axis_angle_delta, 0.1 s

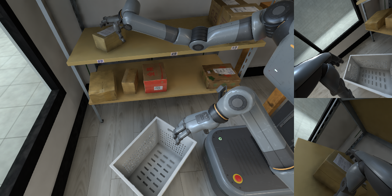R 753 -559 802, 25 -21 -94, 70 -64 33, 96, tips 17 -37 106, 32 130 106, 6 131 107, -21 131 104. L 434 35 648, 0 0 -100, -100 0 0, 96, tips 17 13 122, 29 -106 123, 6 -107 125, -18 -107 121. Camera 589 321 1176, 0 -68 -73, -100 7 -7

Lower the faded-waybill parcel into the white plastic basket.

right position: 0.7 -2.0 -0.3; rotation: -0.67 -0.33 -0.67 1.5; thumb: 0.0 0.0 0.0; index: 0.0 0.0 0.0; middle: 0.0 0.0 0.0; ring: 0.0 0.0 0.0
left position: 0.0 0.0 0.0
